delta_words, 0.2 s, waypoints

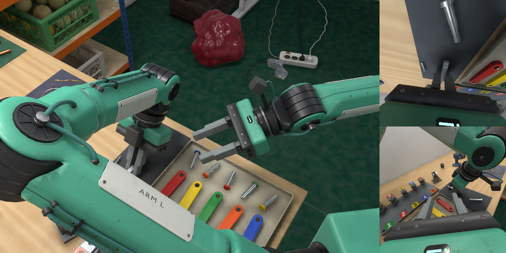R 24 613 462, -92 34 -20, -21 1 98, 49. L -129 722 483, -29 87 -40, 82 1 -57, 10. Camera 740, 0 77 64, 100 0 0

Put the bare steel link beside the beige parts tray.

R right 0 L right 0 tipaway 0 open 19
